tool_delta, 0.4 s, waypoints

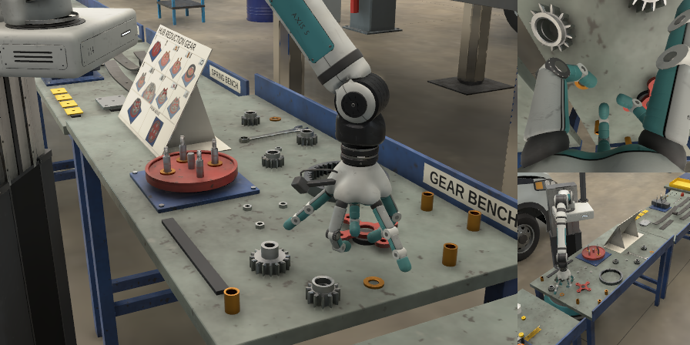R 153 529 1011, 0 100 1, 65 0 76, 42, tips 0 -29 133, 113 -37 129, 17 24 133, -17 24 133, -113 -37 129. Base. Camera 584, -1 37 93, 100 2 0

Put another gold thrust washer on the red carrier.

R453488537500499488500t500500501i500500500m500500500r500500500l500500500 B500500500
